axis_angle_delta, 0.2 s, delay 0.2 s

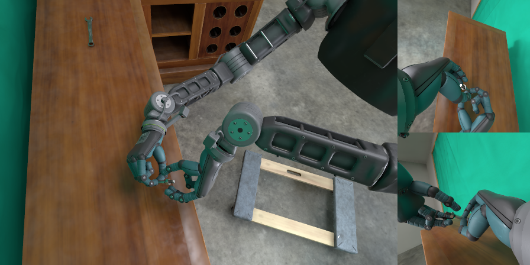R 736 -96 1056, 26 87 -42, 82 3 58, 0, tips 17 35 106, 20 50 107, 6 45 63, -10 43 56. L 708 -83 1081, 57 -60 -56, -19 -77 61, 30, tips 15 -24 124, 24 -69 125, 7 -69 126, -10 -40 66. Base. Camera 827 66 1629, -40 -33 -85, -78 62 13

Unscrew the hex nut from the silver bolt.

right position: 0.0 0.0 0.0; thumb: 0.4 1.9 -1.0; index: 0.5 -2.0 -1.9; middle: 0.0 0.0 0.0; ring: 0.0 0.0 0.0
left position: -0.1 0.0 0.0; rotation: 0.57 -0.60 -0.56 11.2; thumb: 0.0 0.0 0.0; middle: 0.0 0.0 0.0; ring: 0.0 0.0 0.0
base: 0.0 0.0 0.0
